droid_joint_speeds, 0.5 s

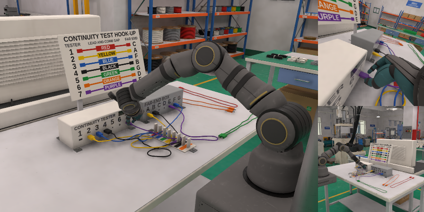R joints 4 54 23 78 101 -60 -21, 641 -8 42, 51 -1 -86, -2 -100 0, 6, tips 9 27 104, 13 54 106, 6 37 53. Torso joints 514. Base. Camera -138 669 525, 63 -68 -37, -72 -69 3

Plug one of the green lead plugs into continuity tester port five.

[0.30, -0.64, 0.08, 0.72, -0.03, 0.32, -0.12, 0.87, 0.004, -0.002, 0.002, 0.000, -0.003, 0.000, -0.002, -0.002, 0.011, 0.000, -0.001, 0.000, -0.001]
